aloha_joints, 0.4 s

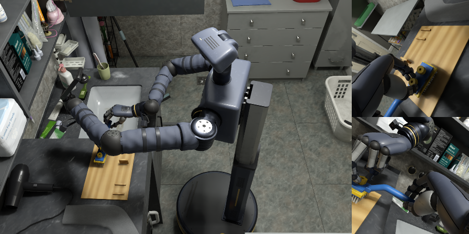R joints 62 10 -86 107 -12 -75 87, 535 144 1096, 57 32 -76, 75 18 64, 11, tips 15 33 125, 22 58 125, 4 60 125, -13 58 122, -28 56 110. L joints 100 32 -110 70 115 -114 -161, 521 267 1088, 0 -1 -100, 95 -31 0, 14, tips 16 -33 124, 23 -61 125, 6 -63 126, -10 -43 56, -22 -42 51. Torso joints 798. Base. Camera -105 979 2323, 22 -60 -77, -95 -30 -3
[1.739, 0.557, -1.928, 1.225, 2.008, -1.987, -2.812, 0.14, 0.016, -0.033, 0.124, 0.023, -0.061, 0.125, 0.006, -0.063, 0.126, -0.010, -0.043, 0.056, -0.022, -0.042, 0.051, 1.080, 0.167, -1.499, 1.873, -0.205, -1.314, 1.523, 0.11, 0.015, 0.033, 0.125, 0.022, 0.058, 0.125, 0.004, 0.060, 0.125, -0.013, 0.058, 0.122, -0.028, 0.056, 0.110, 0.798, 0.000, 0.000, 0.000]

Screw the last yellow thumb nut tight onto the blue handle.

[1.741, 0.556, -1.930, 1.228, 2.005, -1.985, -2.807, 0.21, 0.016, -0.030, 0.124, 0.024, -0.064, 0.125, 0.006, -0.067, 0.126, -0.010, -0.042, 0.056, -0.022, -0.042, 0.051, 1.080, 0.163, -1.500, 1.870, -0.206, -1.313, 1.523, 0.00, 0.018, 0.053, 0.119, 0.020, 0.045, 0.120, 0.004, 0.057, 0.124, -0.012, 0.055, 0.121, -0.028, 0.056, 0.110, 0.798, 0.000, 0.000, 0.000]
